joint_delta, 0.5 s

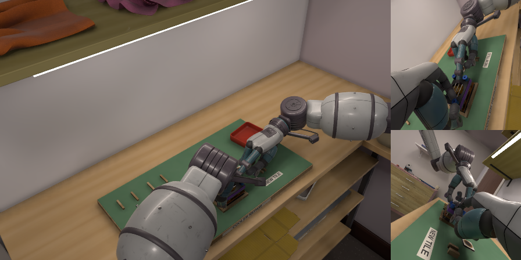R joints 53 46 -51 90 130 -56 -87, 620 -93 24, -1 61 -79, 1 79 61, 0, tips 45 96 117, 40 136 150, 8 50 80. L joints 70 46 -70 121 44 -61 29, 586 35 64, 0 0 -100, -72 69 0, 0, tips 24 -44 134, 27 -75 135, 8 -54 93. Torso joints 502. Base. Camera 135 471 799, 61 -48 -63, -64 -77 -3

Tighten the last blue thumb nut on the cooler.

R508503486503475510512500t500500500i497475506m500500500 L502498500498501500499501t502484491i503519491m501500493 B500500500
